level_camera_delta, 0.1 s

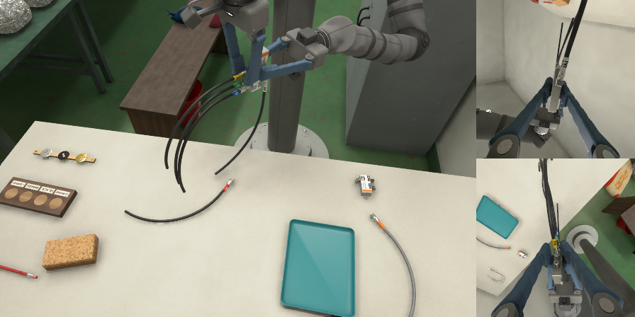R -1 438 568, 3 100 4, -64 -1 77, 21. L 29 448 596, -76 -13 -64, 63 11 -77, 16. Camera 753, -3 78 62, 100 4 0

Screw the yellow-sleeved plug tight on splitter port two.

R500499500 L499499502560510551484
